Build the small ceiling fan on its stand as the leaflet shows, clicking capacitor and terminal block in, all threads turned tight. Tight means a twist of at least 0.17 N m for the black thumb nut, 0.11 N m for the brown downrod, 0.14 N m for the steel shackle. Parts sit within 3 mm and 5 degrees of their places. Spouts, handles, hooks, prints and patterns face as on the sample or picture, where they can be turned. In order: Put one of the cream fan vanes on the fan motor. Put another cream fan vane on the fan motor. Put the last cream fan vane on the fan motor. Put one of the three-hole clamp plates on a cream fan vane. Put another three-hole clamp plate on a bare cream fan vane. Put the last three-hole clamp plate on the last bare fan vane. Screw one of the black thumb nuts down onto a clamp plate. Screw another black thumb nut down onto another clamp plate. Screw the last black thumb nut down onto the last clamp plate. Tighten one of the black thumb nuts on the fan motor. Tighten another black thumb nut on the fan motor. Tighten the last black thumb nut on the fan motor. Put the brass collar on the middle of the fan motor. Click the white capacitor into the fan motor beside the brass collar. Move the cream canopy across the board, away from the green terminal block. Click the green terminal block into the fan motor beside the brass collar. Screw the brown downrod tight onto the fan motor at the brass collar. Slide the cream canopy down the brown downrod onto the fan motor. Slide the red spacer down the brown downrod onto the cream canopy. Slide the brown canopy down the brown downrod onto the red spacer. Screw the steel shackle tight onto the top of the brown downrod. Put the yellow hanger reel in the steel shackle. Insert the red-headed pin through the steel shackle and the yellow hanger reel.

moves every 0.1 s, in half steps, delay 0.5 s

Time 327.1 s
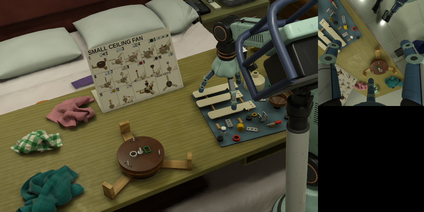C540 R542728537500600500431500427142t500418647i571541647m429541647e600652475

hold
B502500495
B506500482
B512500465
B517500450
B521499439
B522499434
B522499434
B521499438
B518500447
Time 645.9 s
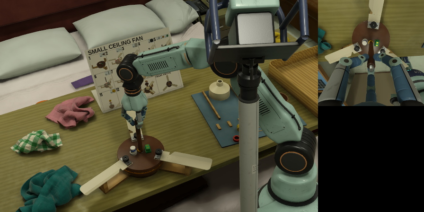C540 R463761537500600500599500486014t500486647i513508647m487507647e540673511

R500500500500386500500t500499500
R500500500500388500500
R500500500500388500500
R500500500498388499500
R500500500498388499500
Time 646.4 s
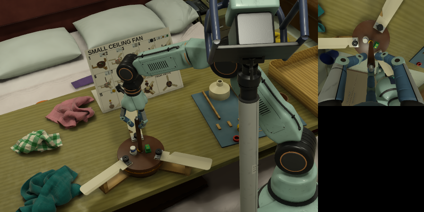C540 R463761537500600500591500542026t500479646i518510646m482510646e540673511

R500500500500386500500
R500500500500388500500
R500500500500386500500
R500500500498386499500
R500500500498386499500
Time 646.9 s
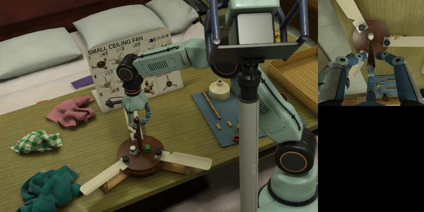C540 R463761537500600500508500600026t500480646i518511647m482511647e540673511

R500500500500386500500
R500500500500386500500
R500500500500386500500
R500500500500388500500
R500500500500388500500
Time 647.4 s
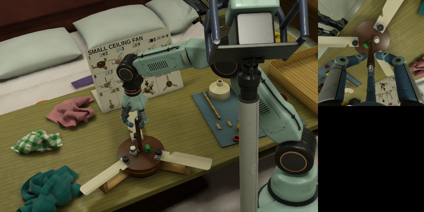C540 R463761537500600500417500556026t500480646i518511647m482511647e540673511

R500500500498386499500
R500500500498386499500
R500500500500388500500
R500500500500390500500
R500500500500386500500
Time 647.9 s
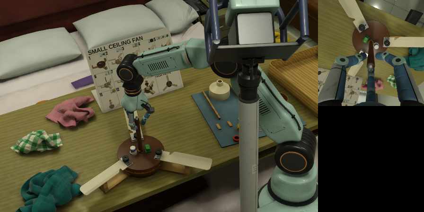C540 R463761537500600500410500456026t500480646i518511647m482511647e541673511

R500500500500386500500
R500500500500386500500
R500500500500388500500
R500500500500386500500
R500500500500396500500
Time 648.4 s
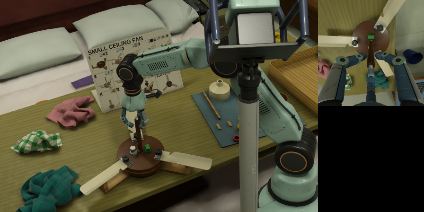C540 R463761537500600500494500400026t500480646i518511647m482511647e540673511

R500500500500436500500
R500500500500476500500
hold
hold
R500500500500502500500t500505500i495497500m505497500
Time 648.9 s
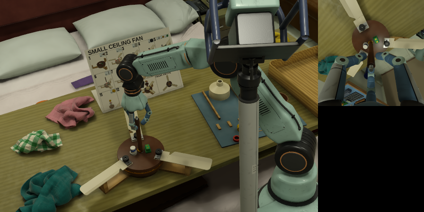C540 R463761537500600500583500444026t500480646i518511647m482511647e540673511

R500500500500506500500
R500500500500508500500t500505500i495497499
R500500500500514500500t500505500i495497499m505497499
R500500500500550500500t500500501i499499500m505497500
R500500500500590500500t500501499i497499499m502498499
R500502500500608500500t500505497i492496496m506495496
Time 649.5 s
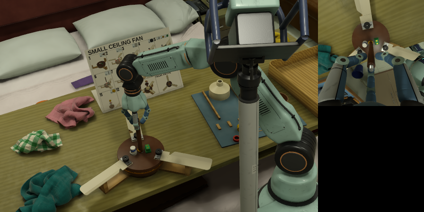C540 R463761537500600500588500452019t500483646i515509647m485509647e540673511

R500502500500612500500t500510495i487494493m510493493
R500500500500612500500t500511495i486493493m512492493
R500500500500614500500t500510495i487494493m511493493
R500500500502612501500
R500500500502614501500
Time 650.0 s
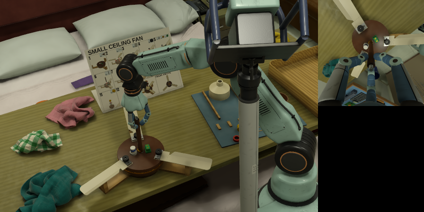C540 R463761537500600500547500412015t500484647i514507647m488508647e540673511

R500500500500614500500
R500498500500612500500
R500498500500612500500
R500500500500612500500
R500500500500614500500
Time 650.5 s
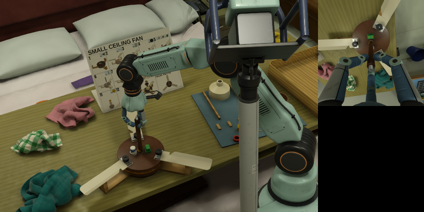C540 R463761537500600500446500416013t500485646i513507646m488508646e541673511

R500500500500612500500
R500500500500612500500m510492494
R500498500500612500500
R500500500502612501500
R500500500502612501500
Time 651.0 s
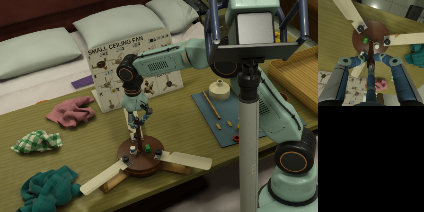C540 R463761537500600500400500505013t500485646i513507646m488508646e540673511

R500498500500612500500
R500500500500612500500
R500500500500612500500
R500498500500612500500
R498500499500612500500
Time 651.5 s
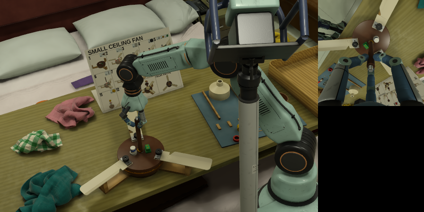C540 R463761537500600500455500589013t500485646i512507646m488507646e540673511

R498500499502612501500
R500498500502612501500
R500500500500614500500i489493494
R500500500500614500500
R500498500501606498500
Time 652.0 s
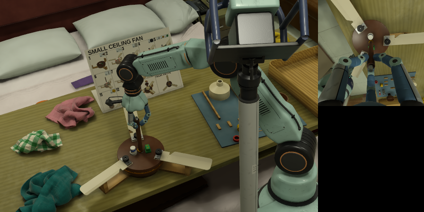C540 R463761537500600500555500583013t500486646i512507646m488507646e540673511

R498500499500566500500
hold
R500498500500504500500
Rt500508497i491493495m509492495
Rt500506497i492495496m507494496
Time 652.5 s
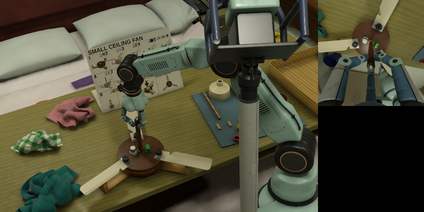C540 R463761537500600500600500495013t500485646i512507646m488507646e540673511

Rt500505498i494496497m505495497
R500500500500498500500t500502499i498499499m502498499
R500500500500496500500t500499500i501501500m499501500
R500500500500494500500t500497500i502502500m497502500
R500500500500486500500t500496500i503502500m497502500
R500500500500450500500
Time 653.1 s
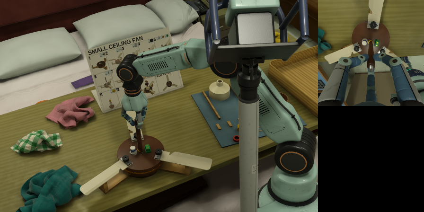C540 R463761537500600500599500485014t500485646i513507647m487507646e540673511

R500500500500410500500i503501500m498501500
R500500500500392500500t500499500m498501500
R500500500500388500500t500499500
R500500500500386500500
R500500500498390499500
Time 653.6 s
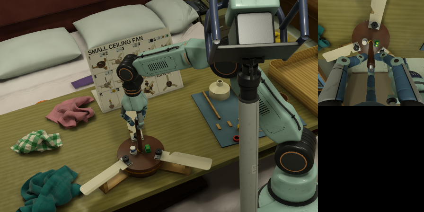C540 R463761537500600500600500504021t500481646i516510647m484509647e540673511

R500500500498388499500
R500500500500386500500
R500500500500388500500
R500500500498388499500
R500500500498388499500
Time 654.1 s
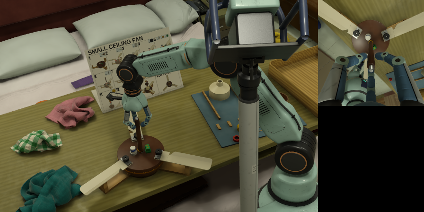C540 R463761537500600500549500587025t500480646i518510647m483510647e540673511

R500500500500386500500
R500500500500386500500
R500500500498388499500
R500500500498386499500
R500500500500388500500
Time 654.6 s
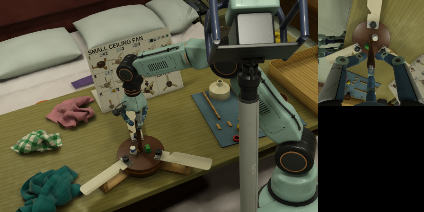C540 R463761537500600500448500585025t500480646i518510647m482510647e540673511

R500500500500386500500
R500500500500388500500
R500500500500388500500
R500500500498388499500
R500500500498388499500
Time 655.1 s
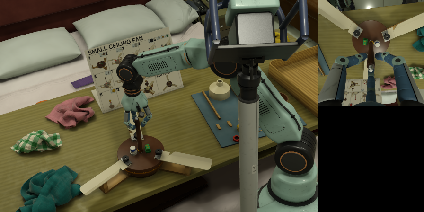C540 R463761537500600500400500496025t500480646i518510647m482510647e540673511

R500500500500386500500
R500500500500388500500
R500500500500388500500
R500500500500388500500
R500500500500386500500
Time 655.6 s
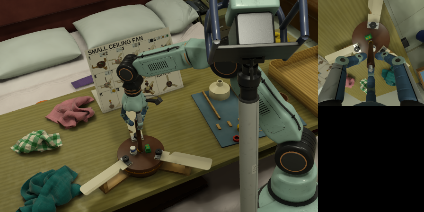C540 R463761537500600500454500411025t500480646i518510647m482510647e540673511

R500500500500386500500
R500500500498396499500
R500500500498436499500
R500500500500476500500
hold
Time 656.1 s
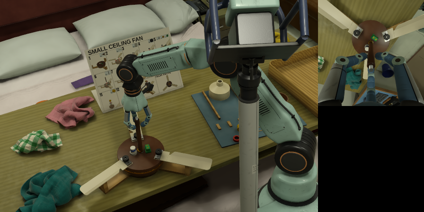C540 R463761537500600500555500417025t500480646i518510647m482510647e540673511

R500500500
Rt500505500i495497500m504497500
R499500502500504500500
R500500500500506500500t500505500m505497500
R500500500500508500500t500505500i495497500m505497500
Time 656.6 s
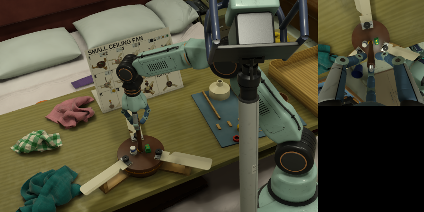C540 R463761537500600500589500454025t500480646i518510647m482510647e540673511

R500500500500514500500t500501500i498499499m502499499
R500500500500546500500t500506497i490495495m509495495
R500502500500582500500t500513493i482490489m517490489
R500502500502600501500t500517490i477488485m521487486
R500500500502604501500
R500500500500602500500
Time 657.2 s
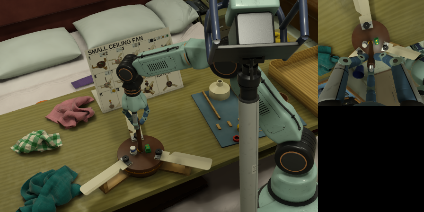C540 R463761537500600500586500449015t500485647i514508648m486508648e540673511

R500500500500604500500m519488487
R500498500500604500500
R500498500500602500500
R500500500500600500500
R500500500502602501500
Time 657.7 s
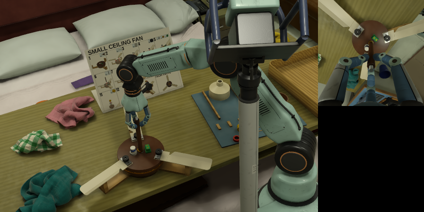C540 R463761537500600500525500403012t500486646i513507646m488507646e540673511

R500498500502602501500
R498498499500602500500
R498500499500602500500
R500500500500594500500
R500498500500560500500i477492486m517487488
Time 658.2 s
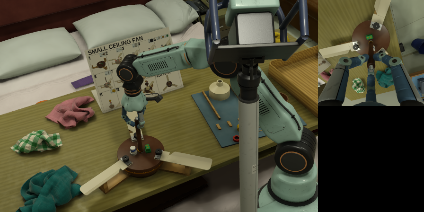C540 R463762537500600500434500425012t500486646i513507646m488507646e540673511

hold
R499498497500504500500i475494485m515484488
hold
R499498497500506500500i475495485m514483488
R499498497500542500500
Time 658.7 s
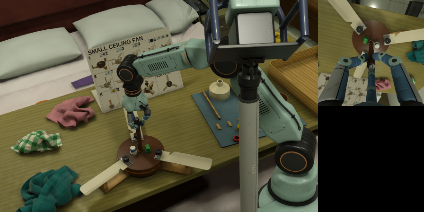C540 R463762537500600500400500504012t500486646i514504646m490509646e540673511

R499498497500580500500i474496486
R499498497502598501500
R498498499502594501500t501516491i474497486m513481488
R500498500500558500500t501516491i474499486m512479487
R499498502500522500500t501515491i475502487m512476487
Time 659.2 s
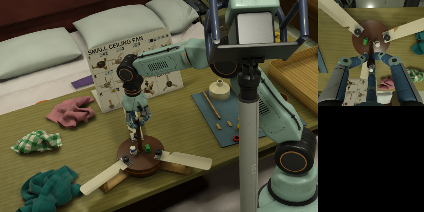C540 R463762537500600500401500514012t500486646i514504646m490509646e540673511

Rt501515492i475504487m510474487
hold
Rt501512494i480501490m510481490
Rt500504498i494500498m504494498
Rt500499500i501501500m499501500
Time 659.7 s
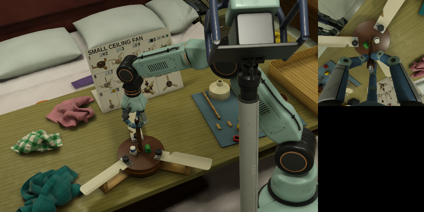C540 R463762537500600500432500574012t500487645i513500645m492512645e540673511

Rt500497500i503502500m497501500
Rt500496500i504504500m495502500
Rt500491500i508509500m490502500
Rt500492500i506510501m491500501
Rt500495500i503508501m493498501
Rm496498501
hold
Ri500501500
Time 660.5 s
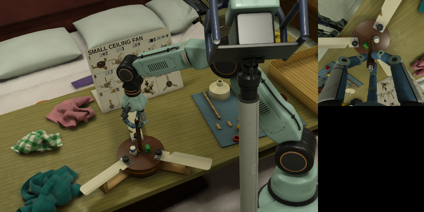C540 R462761537500600500433500574020t500482646i517502645m489514646e540673511

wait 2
R502480501t500497501i503503501m496502500
R505462504
R522462526499500497500i503502500
R543476554500502494500t500499500
R560502576501502492500m499500500
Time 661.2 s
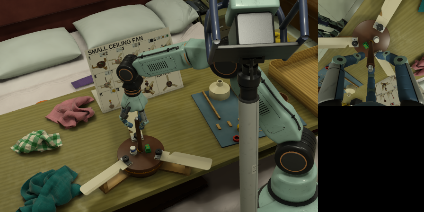C540 R462761537500600500433500574032t500475646i521511646m480512647e540673511

R572524589502502490500
R576534591502502490500
R575538593502502490500
R576538591502502490500
R576536591503502488500
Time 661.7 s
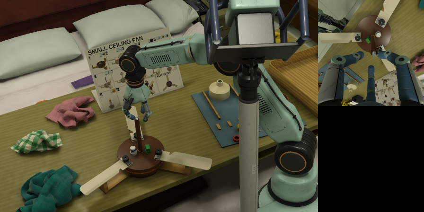C540 R469755545503600500434501575039t500473647i524514646m476514647e545671514

R576536591503502488500
R575536593502502490500
R577538593502502490500
R575538593502502490500
R574536590504502491500
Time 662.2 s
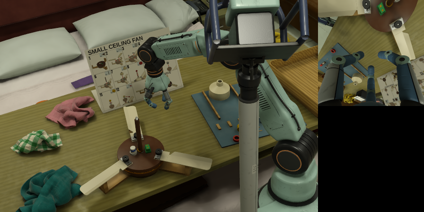C540 R489764570512599501435507576040t500473647i524514646m476514647e548674524

R576536591504502491500
R576536591504502489500
R576538591503502488500
R574536590502502490500
R574536590504502491500
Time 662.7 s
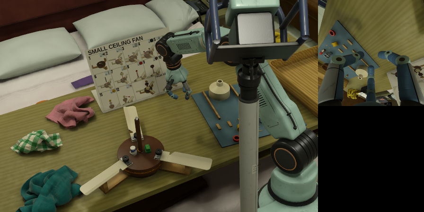C540 R510774596521598502438512577040t500473647i524514646m476514647e551682537

R570534584504502491500
R564532577504502491500
R552528564504502491500
R542522551504502489500
R530516538504502491500
